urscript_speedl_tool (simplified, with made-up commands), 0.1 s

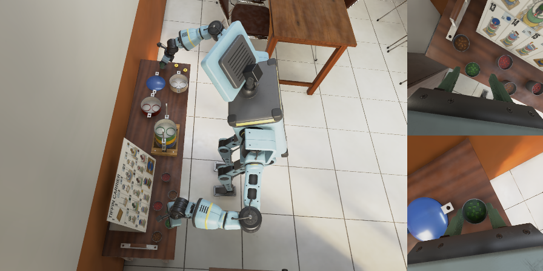R -137 1543 1387, -33 94 9, 30 1 96, 50. L -32 1461 292, -25 97 -6, -22 0 98, 67. Base. Camera 1586, 9 88 47, 100 -10 0

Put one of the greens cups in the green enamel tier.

right: speedl(in_tool([0.004, -0.088, -0.118, 0.00, 0.00, 0.00]), a=5)
right: rq_move(149)
left: speedl(in_tool([0.000, 0.000, 0.000, 0.00, 0.00, 0.00]), a=5)
left: rq_move(100)
set_base([0.000, 0.000, 0.00])
